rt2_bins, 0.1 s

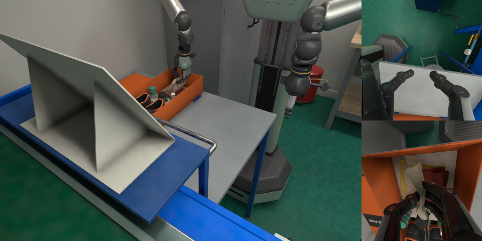R 378 -333 101, 1 -21 -98, 0 98 -21, 1, tips 0 -9 144, 23 5 145, 0 10 147, -23 5 146. L 483 243 184, 0 -1 -100, 100 9 0, 32, tips 0 26 145, 23 -102 130, 0 -24 147, -23 -103 129. Base. Camera 1274 372 711, -62 -49 -61, -59 80 -5

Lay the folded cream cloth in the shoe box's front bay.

0 129 131 124 132 128 128 255 128 128 128 128 128 128 128 128 128 128 128 128 128 128 128 128 128 128 189 128 128 128 128 128 128 128 128 128 128 128 128 128 128 128
